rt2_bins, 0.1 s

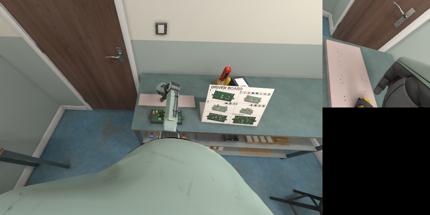R 725 157 73, 16 -7 -98, 60 80 4, 24, tips 19 26 149, 20 86 150, 8 52 89, -13 48 79. Base. Camera 98 16 899, 52 12 -84, 23 -97 0

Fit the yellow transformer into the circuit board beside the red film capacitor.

0 128 128 128 128 128 128 200 128 128 128 128 128 128 128 128 128 128 128 128 128 128 128
